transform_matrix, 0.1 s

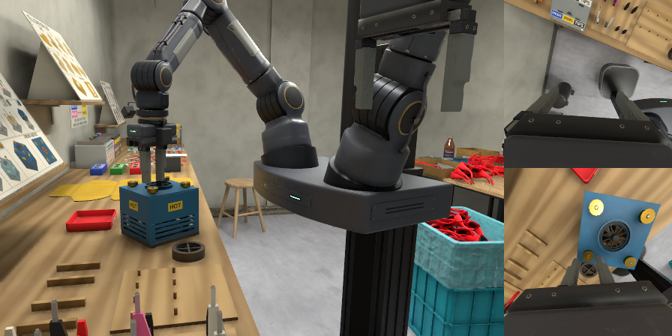R 455 -110 165, 1 -1 -100, -85 -52 -1, 32. L 299 439 343, 0 0 -100, 0 -100 0, 110. Base. Camera 654 744 337, -46 -87 -17, -88 47 2
right matrix: 0.523 -0.852 0.010 0.455 -0.852 -0.523 -0.006 -0.110 0.010 -0.006 -1.000 0.165; gripper: 0.032
left matrix: 1.000 0.000 -0.002 0.299 0.000 -1.000 0.000 0.439 -0.002 0.000 -1.000 0.343; gripper: 0.110
base: 0.000 0.000 0.000

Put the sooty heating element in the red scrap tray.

right matrix: 0.629 -0.777 0.034 0.447 -0.776 -0.629 -0.039 -0.094 0.051 -0.002 -0.999 0.180
left matrix: 1.000 0.000 -0.001 0.299 0.000 -1.000 0.000 0.439 -0.001 0.000 -1.000 0.343
